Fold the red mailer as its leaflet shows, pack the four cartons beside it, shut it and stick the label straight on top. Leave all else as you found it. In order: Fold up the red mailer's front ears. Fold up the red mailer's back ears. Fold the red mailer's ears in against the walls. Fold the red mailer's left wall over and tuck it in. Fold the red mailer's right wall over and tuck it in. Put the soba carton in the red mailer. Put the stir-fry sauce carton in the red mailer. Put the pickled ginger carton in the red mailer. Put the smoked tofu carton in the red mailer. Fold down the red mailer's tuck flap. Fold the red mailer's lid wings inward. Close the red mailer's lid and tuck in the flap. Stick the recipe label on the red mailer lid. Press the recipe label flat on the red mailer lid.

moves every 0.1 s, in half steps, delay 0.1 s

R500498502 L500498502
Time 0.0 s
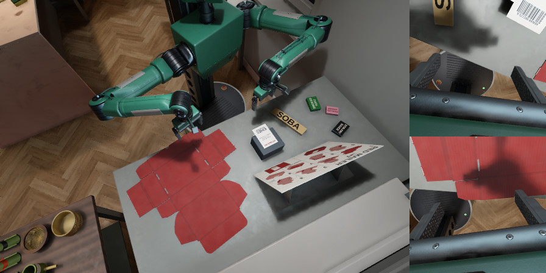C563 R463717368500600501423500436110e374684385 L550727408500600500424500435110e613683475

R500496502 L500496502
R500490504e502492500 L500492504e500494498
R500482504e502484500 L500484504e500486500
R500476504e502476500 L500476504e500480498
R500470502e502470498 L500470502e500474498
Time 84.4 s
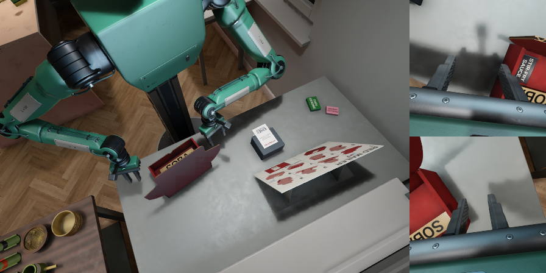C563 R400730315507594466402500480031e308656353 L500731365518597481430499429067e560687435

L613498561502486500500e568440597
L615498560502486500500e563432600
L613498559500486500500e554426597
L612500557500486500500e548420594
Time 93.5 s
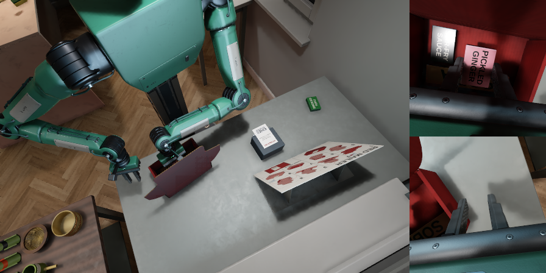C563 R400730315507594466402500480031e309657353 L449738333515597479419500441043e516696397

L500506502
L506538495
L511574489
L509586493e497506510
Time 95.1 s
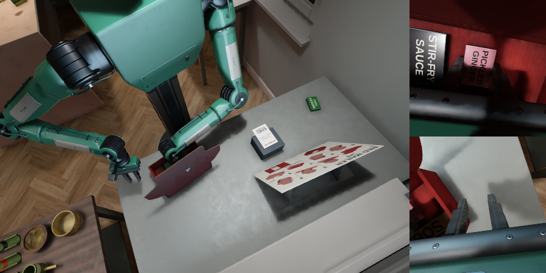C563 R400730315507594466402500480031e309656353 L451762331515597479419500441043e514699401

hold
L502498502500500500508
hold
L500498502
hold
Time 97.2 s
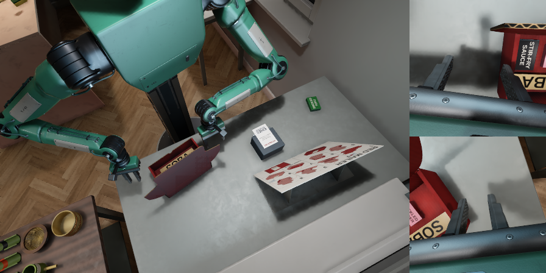C563 R400730315507594466402500480031e308656353 L497735363511598481411501454074e563684433

L609506563504508502500e575430599
L609506563504510502500e569424599
L609506563502510500500e560416598
L609506563502510500500
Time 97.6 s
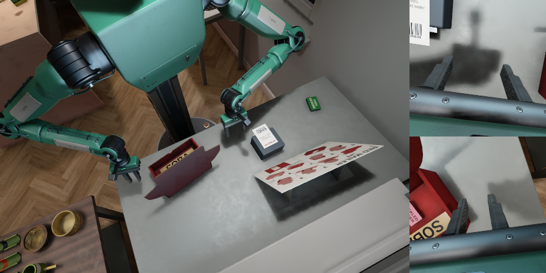C563 R400730315507594466402500480031e308656353 L521736377509598482408501460074e578668454

L609504563502508502500
L609504565502508502500
L609506563504510500500
L609506563504510500500
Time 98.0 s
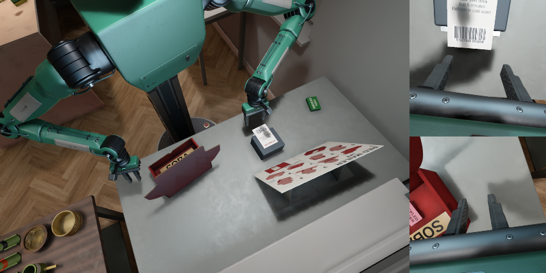C563 R400730315507594466402500480031e308656353 L545737391507598484406501467074e584648474

L607506561502508500500
L607506563502508500500
L609504563502510502500
L609504563502510502500
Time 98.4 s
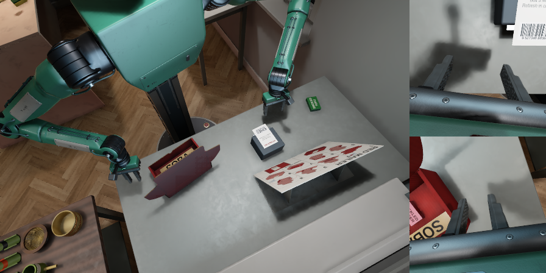C563 R400730315507594466402500480031e308656353 L569739405504599485404500473074e584632487

L609504563502510500500
L607504563504510500500
L609504563504508500500
L609504563502508500500
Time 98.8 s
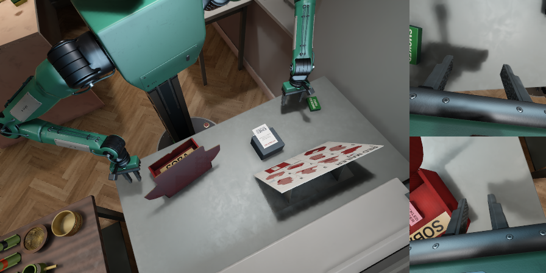C563 R400730315507594466402500480031e309656353 L594740419503599487402500480074e582623493

L605504561502510500500
L607506563504510500500
L599504558502510500500
L577502546502508500500
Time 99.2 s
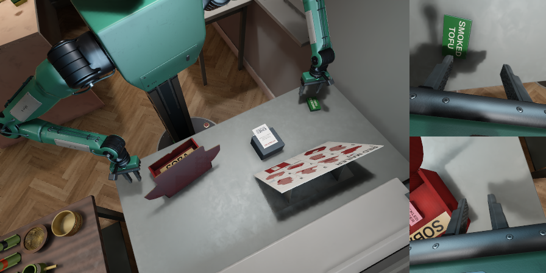C563 R400730315507594466402500480031e309656353 L617741432501599489401500487074e582622494

L551500531502504500500
L520500514
L502498504
hold
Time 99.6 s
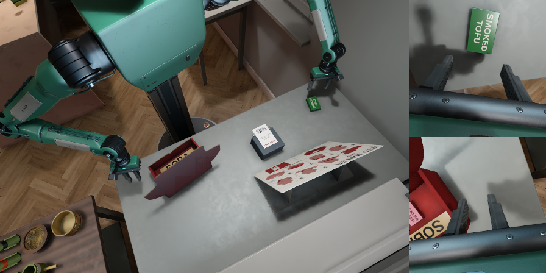C563 R400730315507594466402500480031e308656353 L624742436501599489401500489074e582622494

hold
L496498500
hold
L494498501
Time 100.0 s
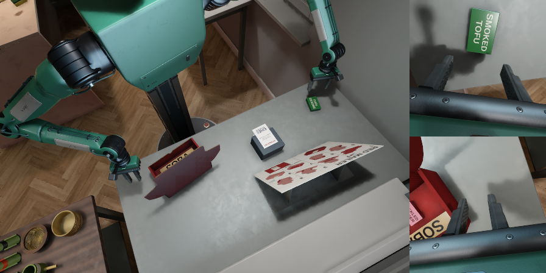C563 R400730315507594466402500480031e308656353 L624742436501599490401500489074e582622494

hold
hold
hold
L500532476500500500497e511526473
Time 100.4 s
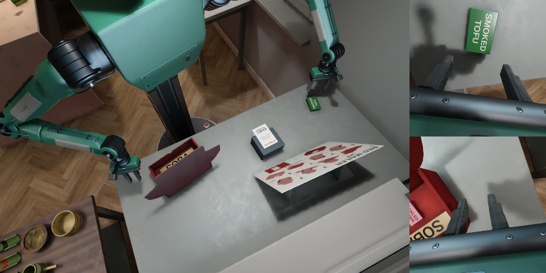C563 R400730315507594466402500480031e308656353 L623742436501599490401500489074e582622494

L501566452500498500500e519556446
L501570450
L499562470500498500497
L498554484
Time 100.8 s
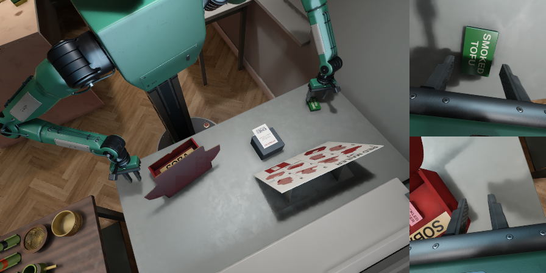C563 R401730315507594466402500480031e309656353 L624756427501599490401499488068e585634483

L497546492500498498497
L498526498
L498506500500500500497
hold
